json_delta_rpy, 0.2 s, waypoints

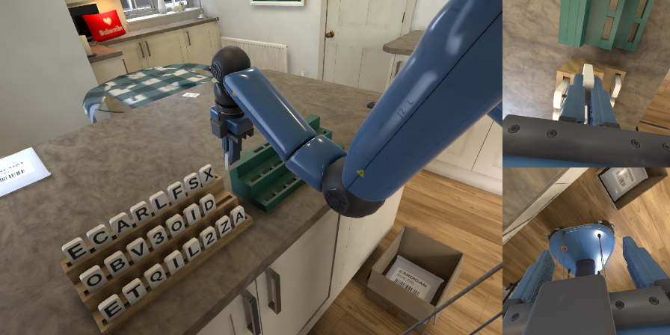R 445 -120 116, 4 1 -100, 0 -100 -1, 94. L 503 399 174, 16 7 -99, -89 -43 -17, 11. Base. Camera -85 509 549, 79 -21 -57, -31 -95 -8

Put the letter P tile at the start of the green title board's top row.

{"right": {"position": {"x": 0.8, "y": -0.3, "z": -0.4}}, "left": {"position": {"x": 41.9, "y": -46.9, "z": 9.6}, "grip": 0.00}}
